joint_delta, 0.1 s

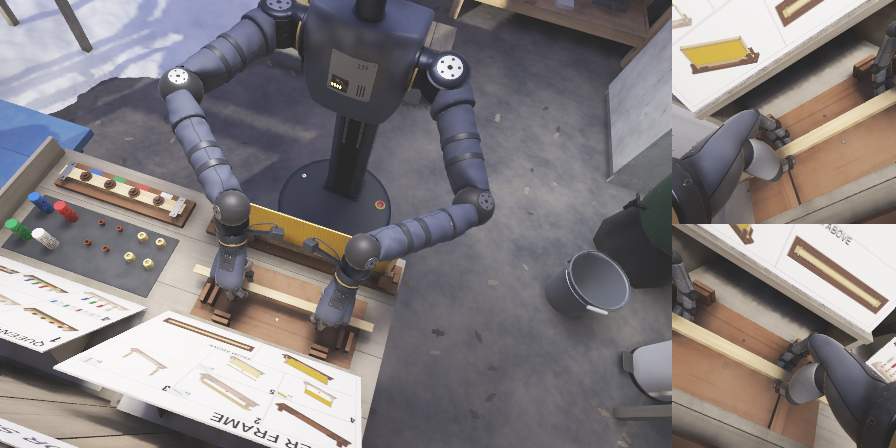R joints 90 20 -98 72 71 -56 60, 676 -32 47, -11 17 -98, 99 6 -10, 13, tips 15 33 124, 24 61 126, 6 62 125, -10 40 61, -21 39 56. L joints 71 34 -67 83 54 -71 54, 664 149 46, -8 -18 -98, -99 -7 10, 13, tips 16 -32 124, 24 -61 126, 6 -61 125, -10 -40 61, -21 -40 55. Torso joints 639. Base. Camera 906 187 938, -47 -9 -88, -36 93 10

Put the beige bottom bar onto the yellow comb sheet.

R551527520564509451522487t502523491i498486495m500488495r500500497l501500499 L538519526558518440517487t502477491i497513495m499512495r500500498l500501499 B500500500
